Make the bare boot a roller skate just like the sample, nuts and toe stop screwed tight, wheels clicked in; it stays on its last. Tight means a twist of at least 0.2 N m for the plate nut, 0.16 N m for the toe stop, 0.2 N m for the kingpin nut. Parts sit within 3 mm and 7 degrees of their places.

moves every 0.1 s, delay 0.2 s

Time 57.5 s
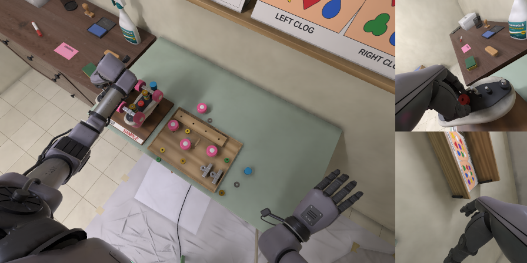C569 R593644259582544536518420557096t515488623i526605624m505606625r484606622l460602603e515648152 L407683375499600500588500453022t515477625i522439626m505441627r489460566l473462559e409637282 E533569

Lt501482496i499509497m500506496r500500497
Lt501487497i499507497m500506497l500500497
L500500500500503500500i499508497r500500497
L501500500500519499500r500500497l500500498
L501500500500537499500l500500498
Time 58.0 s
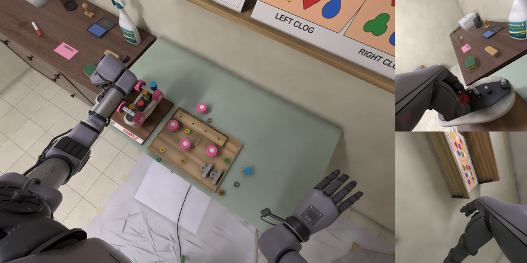C569 R594644258582544536518420557096t515488623i526605624m505606625r484606622l460602603e515648152 L407684374500600500588500453019t515474624i522440626m505440626r489460563l473462557e409637282 E533569

L500500500500544500500t501487497m500506497r500500497l500500498
L501500500500546500500t501485496i499509497m500506497l500499498
L501499499500547499500t500483496i499510497m500507497r500499497l500499498
L500499499501543499500t501483495l500499498
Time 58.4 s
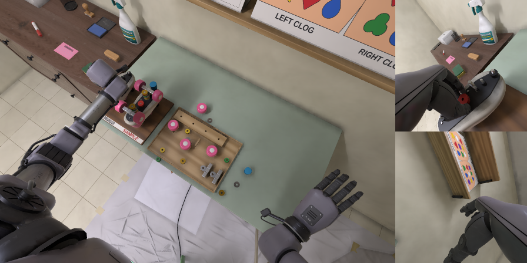C569 R594644258582544536518420557096t515488623i526605624m505606625r484606622l460602603e515648152 L408684375499600500552500414019t516474624i522440625m505441625r489460559l473462554e391631275 E533569

L500499499501527499500r500499498l500499498
Li499511496r500499499
Lt500486496i499510496m500506497r500499499l500499499
Lt500489497i499509497r500499499l500499499
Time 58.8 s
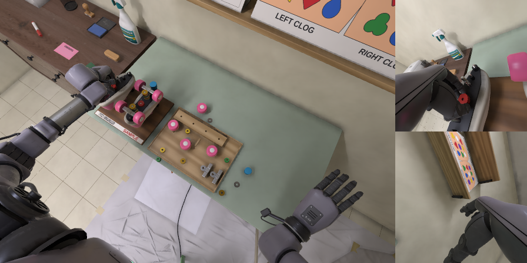C569 R593644258582544536518420557096t515488623i526605624m505606625r484606622l460602603e515648152 L408684374500600500504500400019t516473624i522439626m505441625r488459557l472461552e380622274 E533569

Li499508498m500505498
hold
Lt500493499i500505499m500503499
L500498500500499500500t500499500i500501500m500501500
